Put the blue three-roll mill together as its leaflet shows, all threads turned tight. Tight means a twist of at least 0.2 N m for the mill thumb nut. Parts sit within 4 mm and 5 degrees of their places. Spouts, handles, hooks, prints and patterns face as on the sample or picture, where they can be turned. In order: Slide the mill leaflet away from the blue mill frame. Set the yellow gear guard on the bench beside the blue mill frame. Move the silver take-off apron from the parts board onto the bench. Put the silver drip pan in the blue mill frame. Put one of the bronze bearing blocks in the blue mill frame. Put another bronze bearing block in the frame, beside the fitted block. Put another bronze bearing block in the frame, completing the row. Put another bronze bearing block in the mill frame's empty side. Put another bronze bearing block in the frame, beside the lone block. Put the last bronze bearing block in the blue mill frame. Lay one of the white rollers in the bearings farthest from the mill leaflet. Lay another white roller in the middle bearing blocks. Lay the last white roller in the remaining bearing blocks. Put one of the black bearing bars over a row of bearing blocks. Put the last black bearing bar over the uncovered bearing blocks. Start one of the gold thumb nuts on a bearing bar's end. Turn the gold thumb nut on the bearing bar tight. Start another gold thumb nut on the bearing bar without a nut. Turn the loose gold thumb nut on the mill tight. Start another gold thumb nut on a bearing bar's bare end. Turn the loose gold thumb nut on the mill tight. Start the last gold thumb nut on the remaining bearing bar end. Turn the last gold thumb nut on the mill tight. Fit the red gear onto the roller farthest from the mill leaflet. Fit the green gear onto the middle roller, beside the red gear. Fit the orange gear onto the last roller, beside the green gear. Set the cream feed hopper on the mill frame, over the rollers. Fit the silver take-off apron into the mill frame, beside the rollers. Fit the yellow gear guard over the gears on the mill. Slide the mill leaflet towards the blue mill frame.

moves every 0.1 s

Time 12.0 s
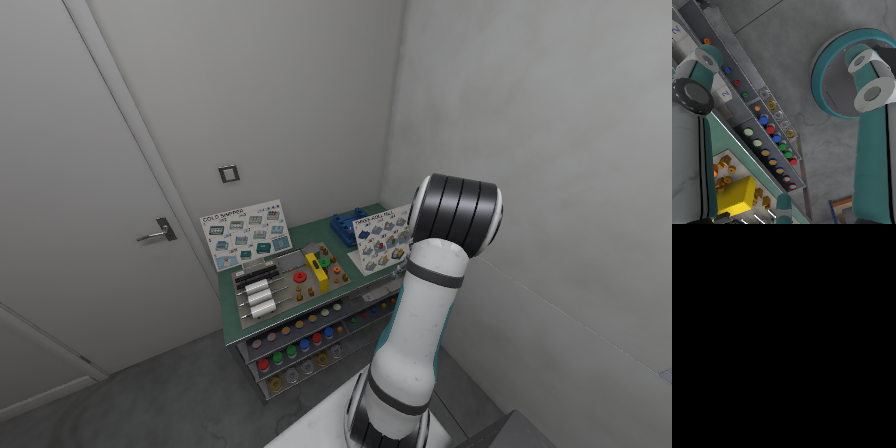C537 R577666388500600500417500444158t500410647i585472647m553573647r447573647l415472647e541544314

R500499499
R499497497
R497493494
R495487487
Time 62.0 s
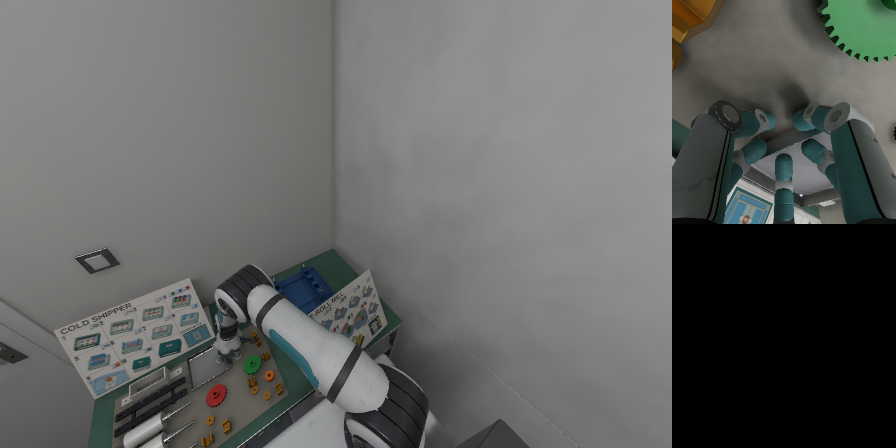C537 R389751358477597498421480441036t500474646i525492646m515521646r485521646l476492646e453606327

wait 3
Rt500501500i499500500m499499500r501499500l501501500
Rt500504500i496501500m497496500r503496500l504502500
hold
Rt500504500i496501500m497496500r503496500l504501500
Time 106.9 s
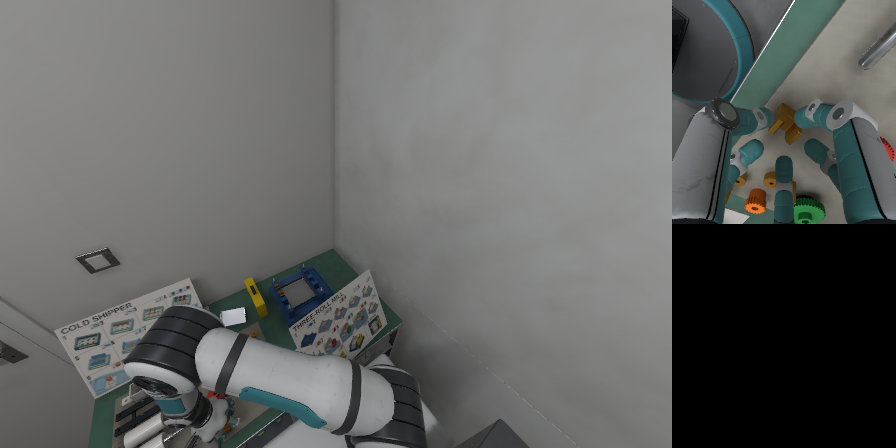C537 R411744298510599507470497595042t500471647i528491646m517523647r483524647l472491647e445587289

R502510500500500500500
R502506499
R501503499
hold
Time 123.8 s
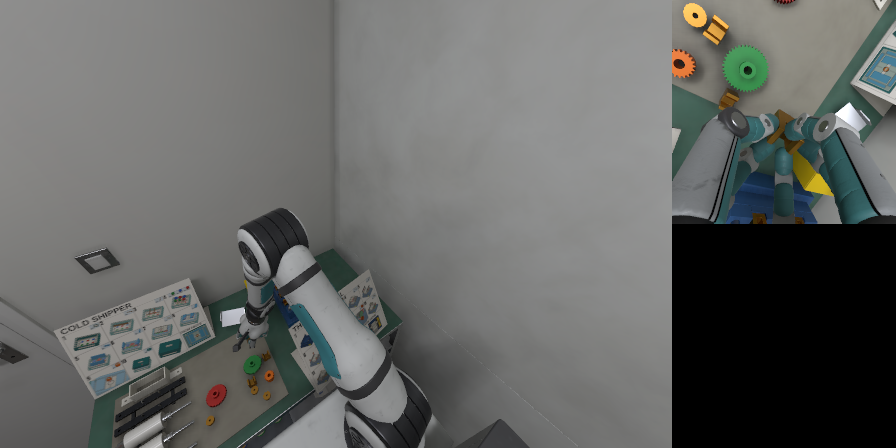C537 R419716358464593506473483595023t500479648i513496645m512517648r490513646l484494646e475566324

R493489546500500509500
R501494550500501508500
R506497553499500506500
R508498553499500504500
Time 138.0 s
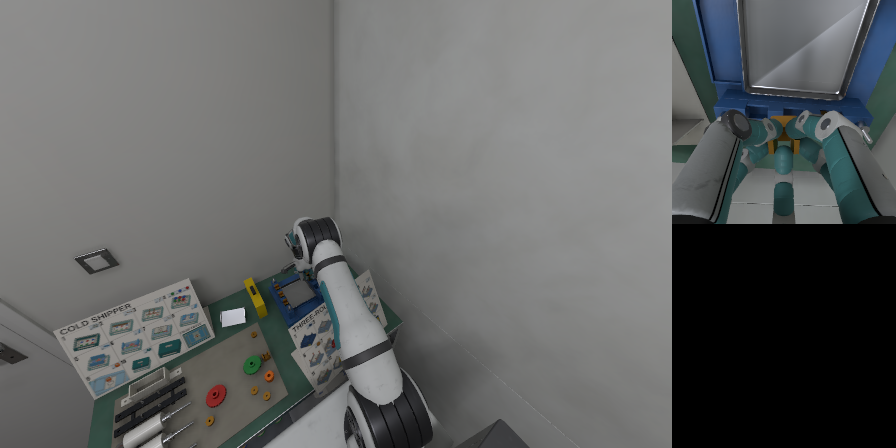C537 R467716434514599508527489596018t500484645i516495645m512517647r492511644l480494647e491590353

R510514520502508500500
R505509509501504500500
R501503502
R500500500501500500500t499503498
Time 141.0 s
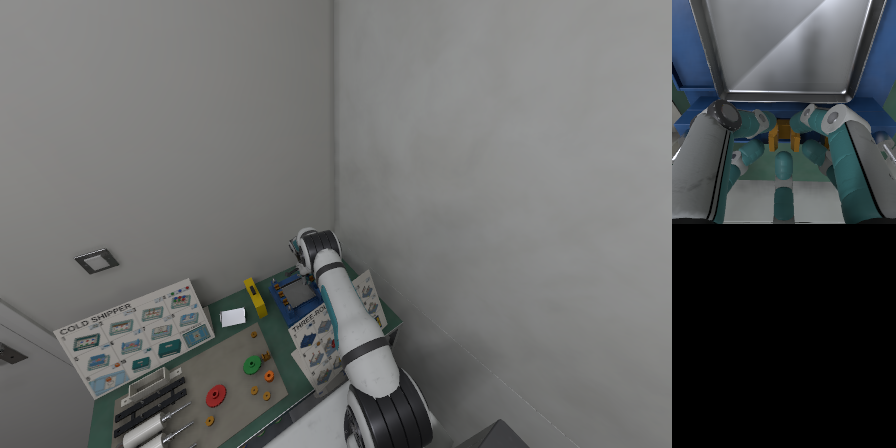C537 R469728438515599508532487594035t500473646i523492646m515522645r486518645l473491646e491605358

Ri504499501m502502501r497505501l500500501
R500497500r498503501l501500500
R500493499t500498500i504499500m503504502r498504501l499500500
R499487496t500496500i504499500m504505501r497504500l498499499
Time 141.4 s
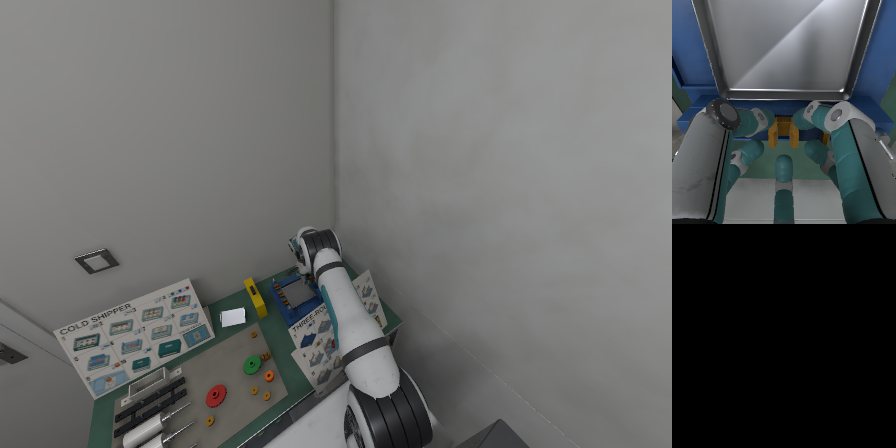C537 R469727438515599508532487594041t500472646i527491646m517524647r484523647l473491647e492603358

R497482490m502502500r498503500l497499500
R492479481499500501500
R487481471499500502500m499499500
R483486462499500502500
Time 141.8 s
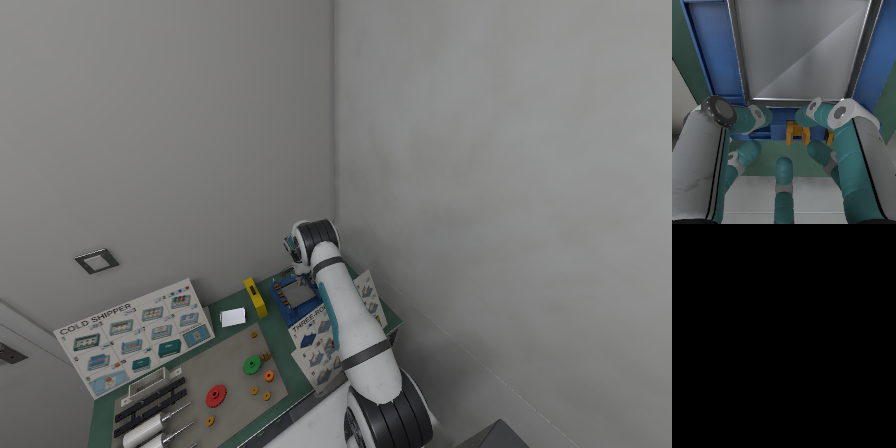C537 R464719428513599508532489594046t500469646i529491646m519525647r482525646l471490647e490592354

R480491455499500502500
R479494453498500502500
R479496454498500502500
R480498454498500502500
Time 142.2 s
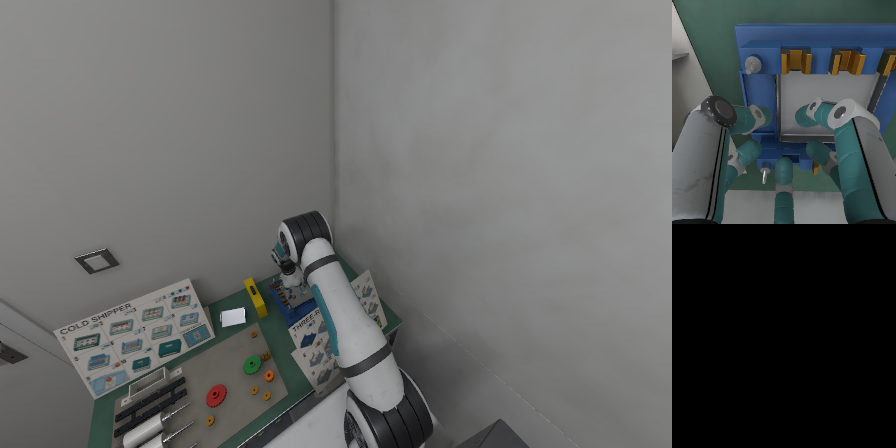C537 R455717408510599506532491594046t500469646i529491646m518525647r482525646l470490647e486581346

R480498453498500503500
R479498453
R479499454499500502500
R480502454498500503500
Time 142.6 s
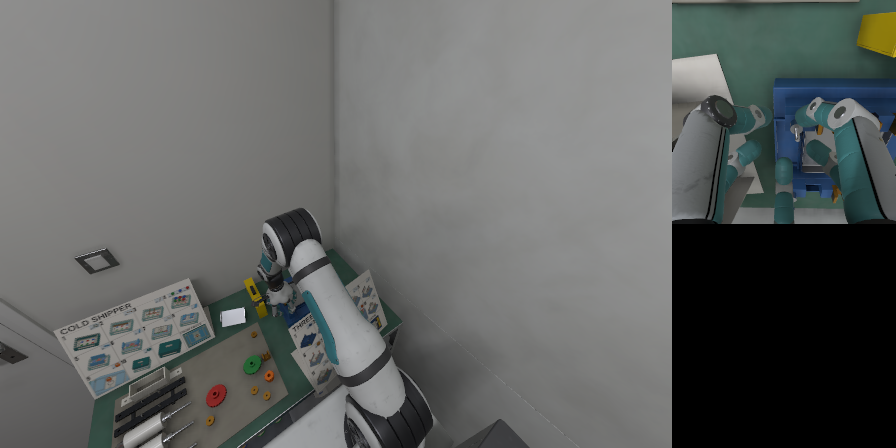C537 R445717387507600504532494594046t500469646i529491646m518525647r482525646l470490647e480574337

R481505455498500503500
R482512458498500502500
R483519461498500503500
R484527464
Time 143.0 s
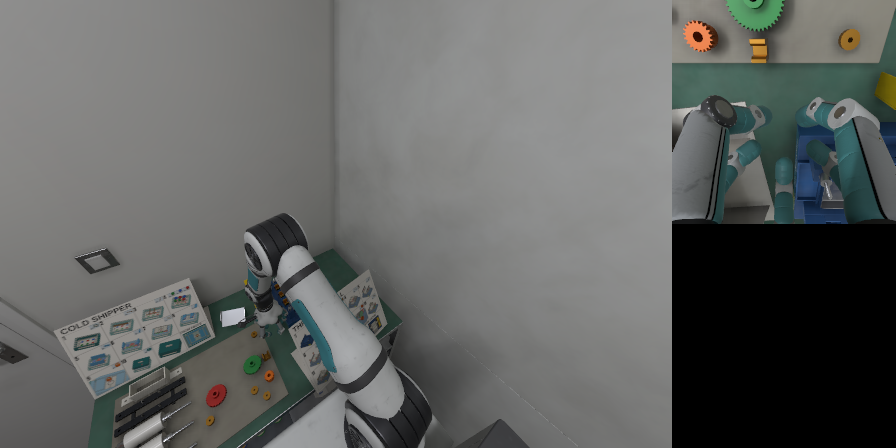C537 R437724369503600502532497595046t500469646i529491646m518525647r482525646l470490647e474573331

R485531467499500503500
R488531470499500503500
R490527474499500502500
R493519481499500502500
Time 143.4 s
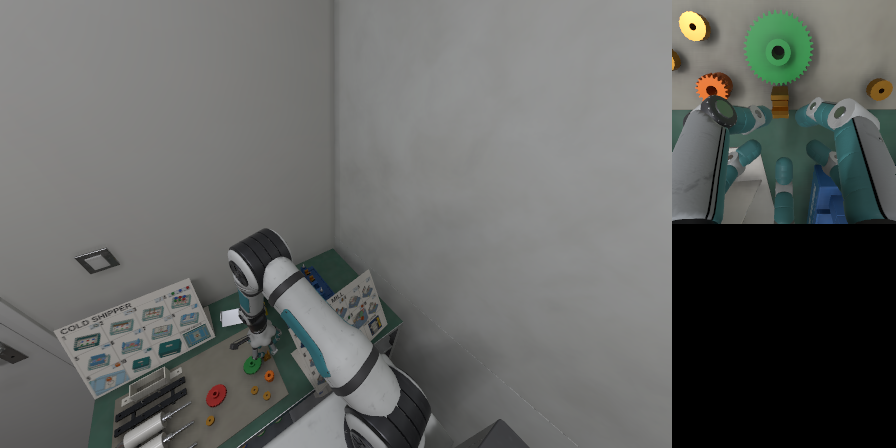C537 R431737356501600501532499595046t500469646i529491646m518525647r482525646l470490647e465581328

R496511488
R499504495
hold
hold
hold
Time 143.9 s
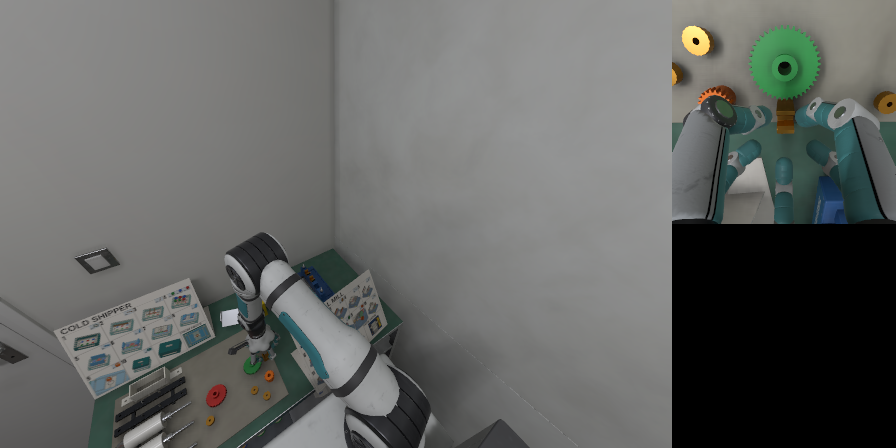C537 R430739354500600500533500595046t500469646i529491646m518525647r482525646l470490647e463583328

R501501500
R501505500
R501510500
R500512501
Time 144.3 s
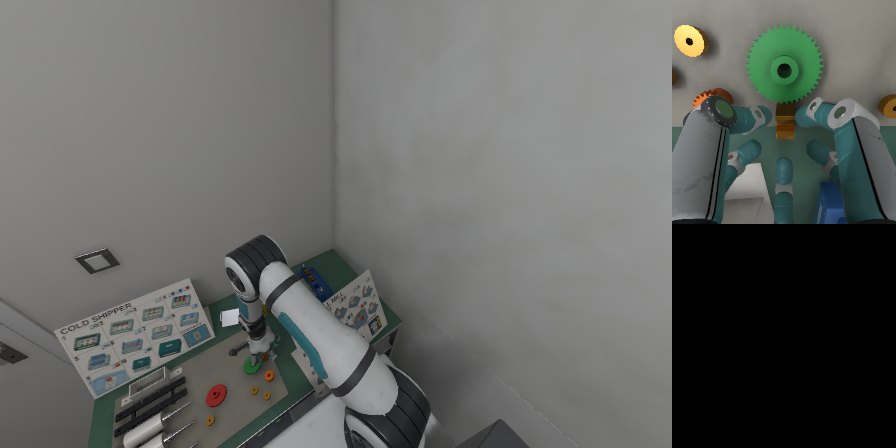C537 R430742354500600500533500595046t500469646i529491646m518525647r482525646l470490647e462585329

R501512500
R501511500
R501507500
R501502500
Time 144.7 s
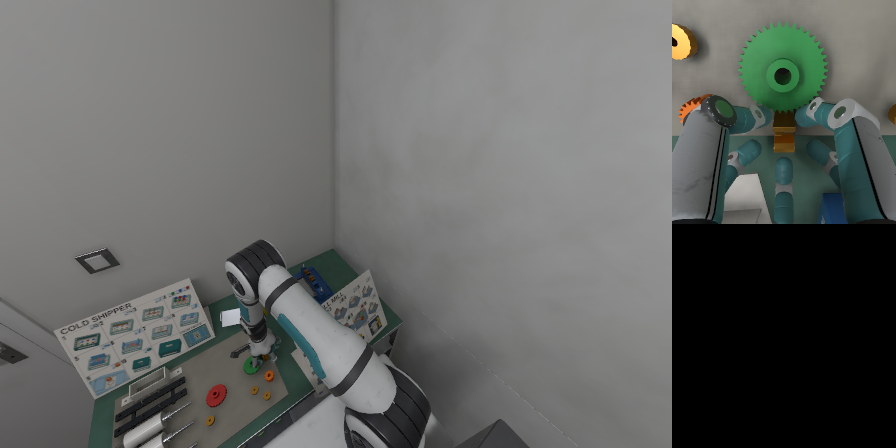C537 R430747354500600500533500595046t500469646i529491646m518525647r482525646l470490647e461590330

R501500500
Rt500501500i499500500m499498500r501499500l502501500
Rt500504500i495501500m497495500r503496500l505502500
Rt500508500i492503500m495493500r505493500l508503500
Rt500510500i490503500m494491500r506491500l510503500
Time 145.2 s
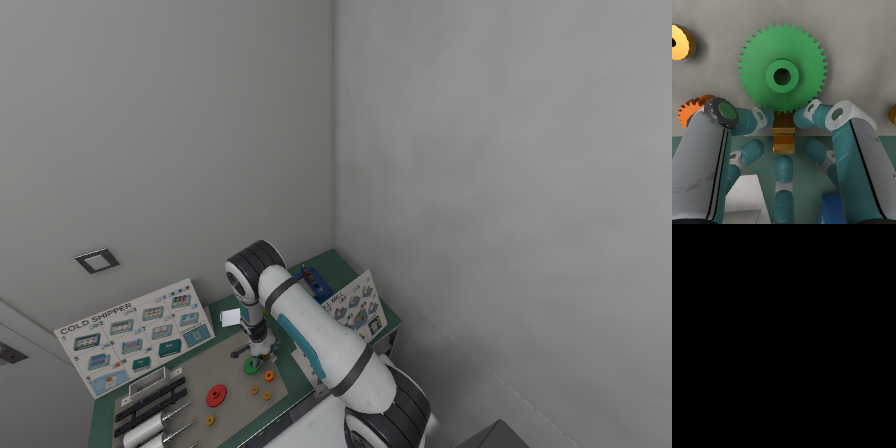C537 R430747354500600500533500595038t500472646i526491647m516521647r484522647l474492647e461590330

Rt500509500i492503500m493491500r507491500l511503500
Rt500501499i497500498m498498498r501499499l502501498
Rt500502497i495501496m498497496r503496496l504501496
Rm499498496
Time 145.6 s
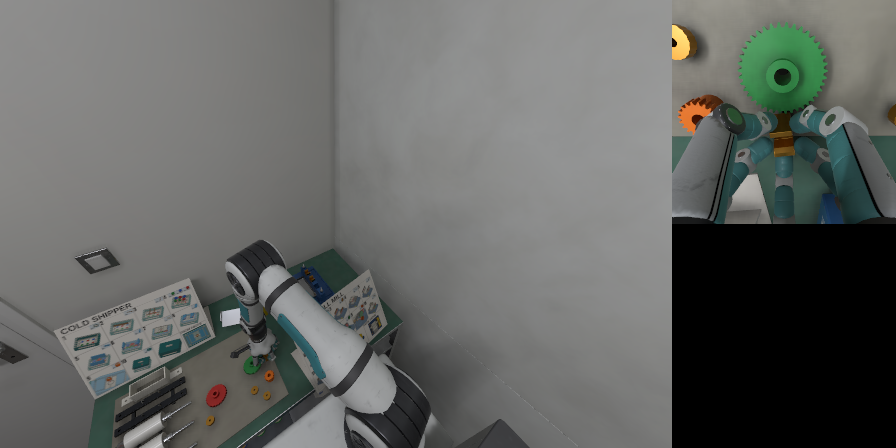C537 R430747354500600500533500595026t500476646i520493646m511515645r488518646l482494645e461590330

Ri496501498m499498499r502497498l502500499
Rt500503500i499500501m499500501r500498500l500500501
Ri498501500m499500500r501497499l501501500
R502497499t500504499m498498499r502495498
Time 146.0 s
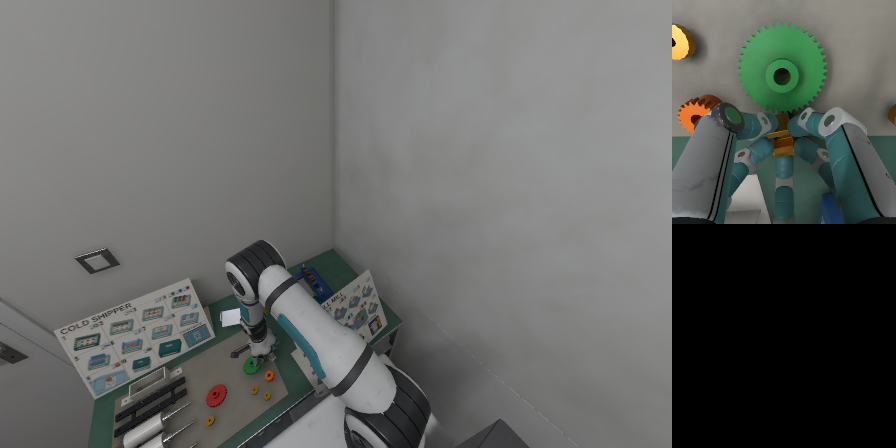C537 R430747354500600500533500595025t500477646i518494645m510514645r488518646l483494644e461590330

R501496499i497501499
R501492500i498500499
R501487500l502501500
R501484500
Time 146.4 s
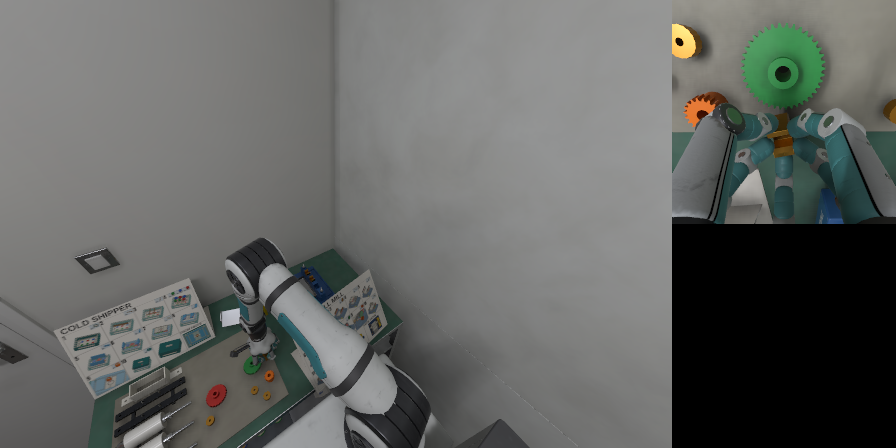C537 R430744354500600500533500595024t500477646i517495645m510514644r488517646l483494644e462587329

R501483500i498500499l502501499
R501486500t500504498i497500498m498498498r503494497l503501498
R502490500t500505498i496500498m497497498r504493497l503502498
Rr504493496
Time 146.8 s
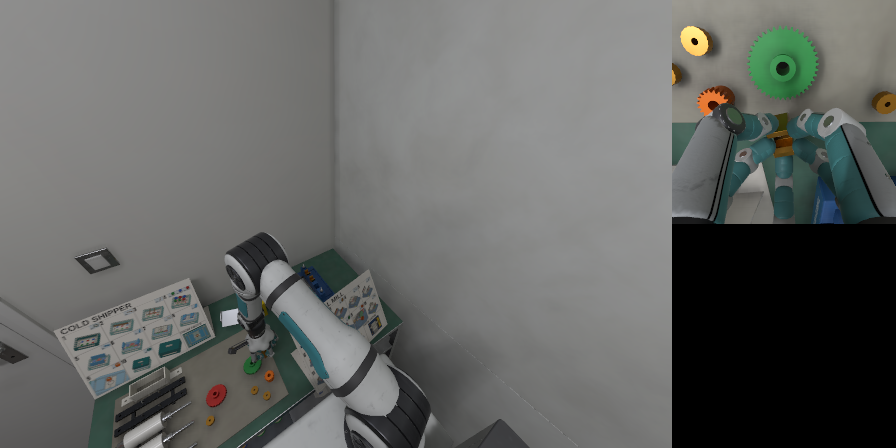C537 R430738354500600500533500595024t500478646i517494644m509513644r488517646l485495644e464583328

Ri497501499
R501499499l501502499
hold
R501497500499499500500
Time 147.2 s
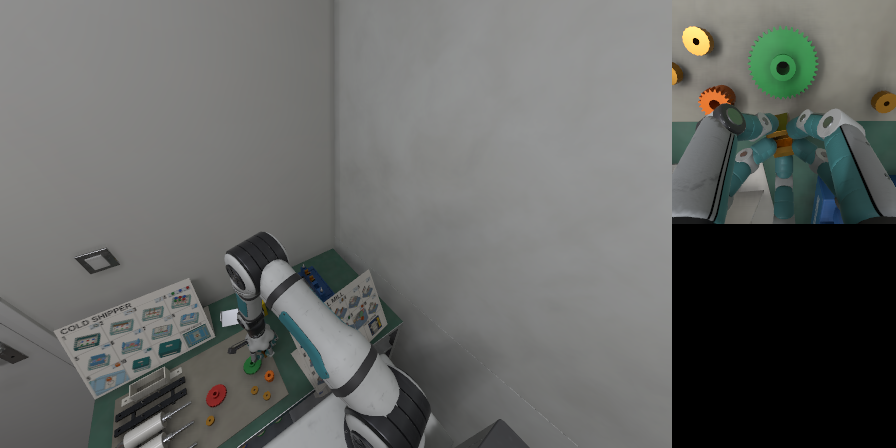C537 R430738354500600500533500595023t500478646i516495644m509513644r488517646l486495643e464583328

R503493503499497500500
R506486507500495500500
R511475514500491500500
R514465520500486499500
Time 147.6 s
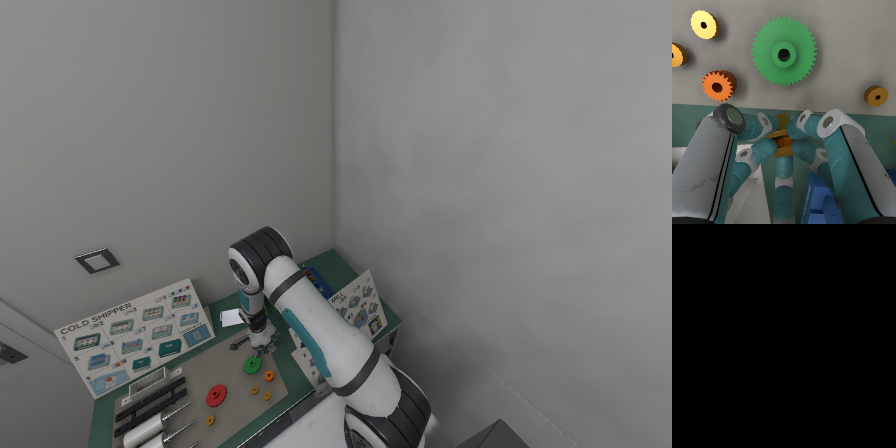C537 R432732358500600499524501597023t500478646i516495644m509513644r488517646l486495643e468578328

R516458523500483499500
R517456524500482499500
R518458527500481499500
R519462529500481499500
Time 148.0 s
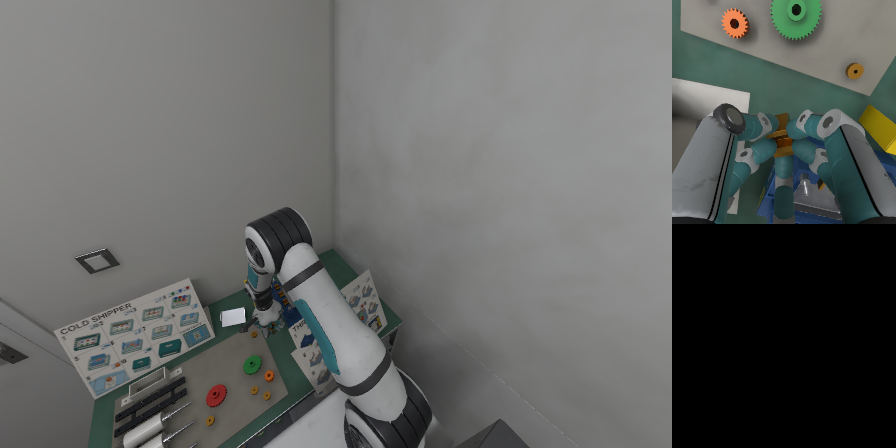C537 R439714369501600500497500600023t500478646i516495644m509513644r488517646l486495643e478567328

R522472534500481499500
R526483539500481499500
R529493542500481499500
R530498544500481499500t500506497i498500499l500503500
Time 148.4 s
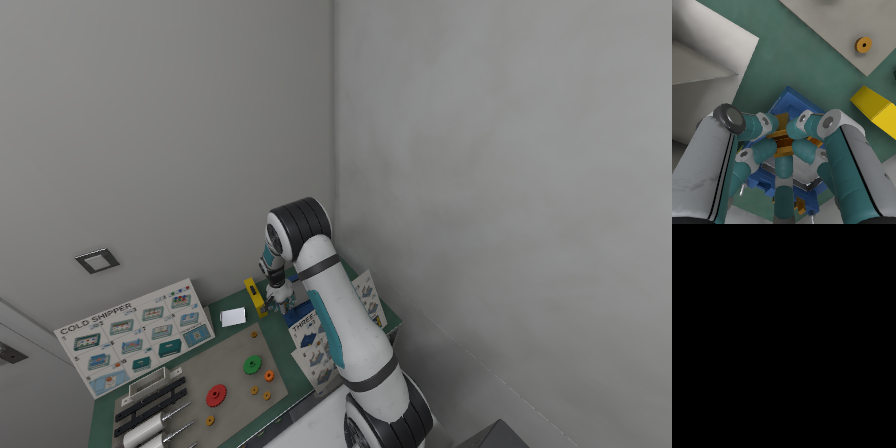C537 R449706386502600500468501595023t500478646i516495644m509513644r488517646l486495643e486565333

R530500545500482498500
R530500545500482498500
R530503544500481499500
R529507543500481499500
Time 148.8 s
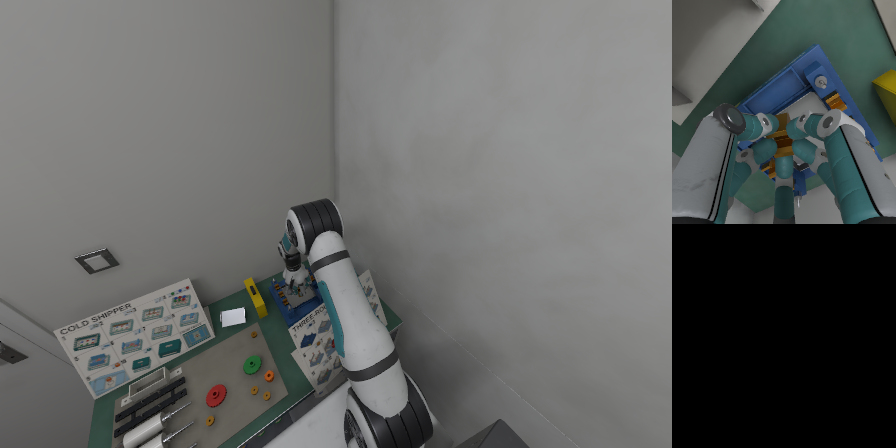C537 R462707406504600500442502581023t500478646i516495644m509513644r488517646l486496643e492571342

R528514541499481499500
R526519539499482499500
R522522534500484499500
R518521526501487499500
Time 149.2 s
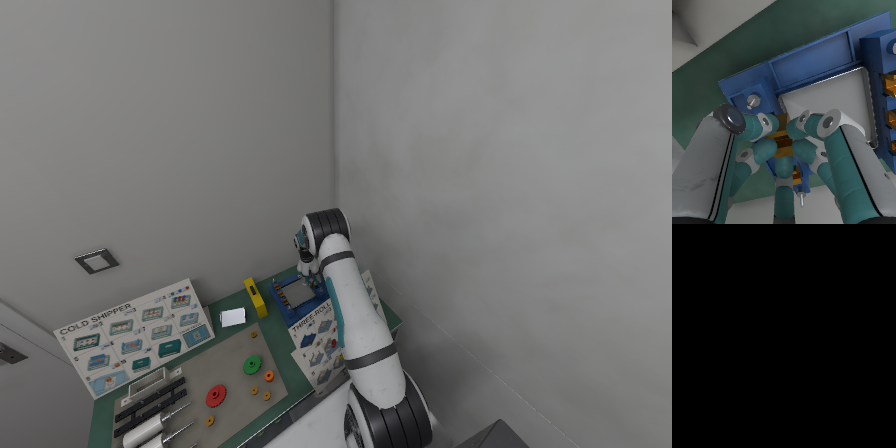C537 R472714422506600499424505565023t500478646i516495644m509513644r488517646l486496643e497584353

R511515515501492500500
R506509506501496500500
R502503502m497499499r504492496
hold
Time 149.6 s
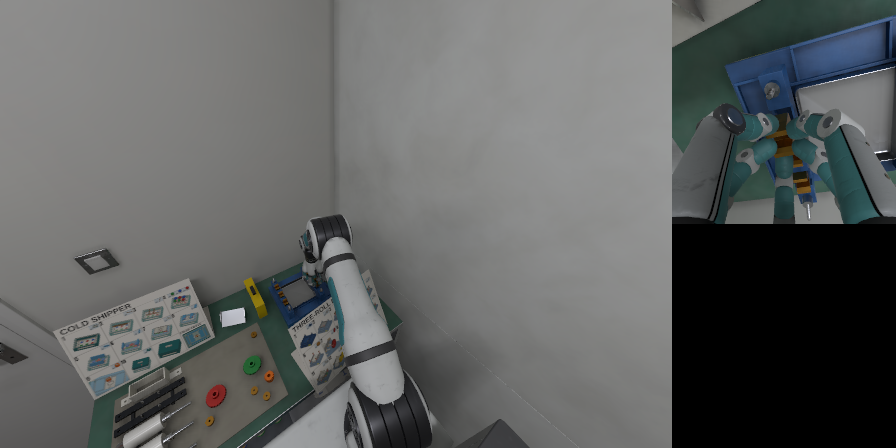C537 R476720428506600501417505556023t500478646i516495644m509513644r488517646l486496643e498590356

hold
hold
R500500498
R500502498501501500500
